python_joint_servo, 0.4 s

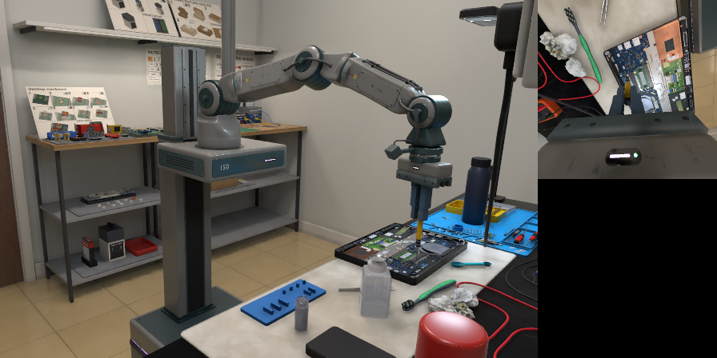R joints -7 71 -19 43 20 68 -81, 771 3 135, 2 0 -100, -96 28 -1, 10. Torso joints 560. Base. Camera 1150 -848 409, -69 69 -23, 70 71 2
arm.servo_j([-0.120, 1.235, -0.339, 0.745, 0.346, 1.186, -1.411])
arm.gripper.move(0.010)
torso.move(0.560)
base.move(0.000, 0.000, 0.000)

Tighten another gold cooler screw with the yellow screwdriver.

arm.servo_j([-0.061, 1.247, -0.183, 0.691, 0.194, 1.200, -2.236])
arm.gripper.move(0.000)
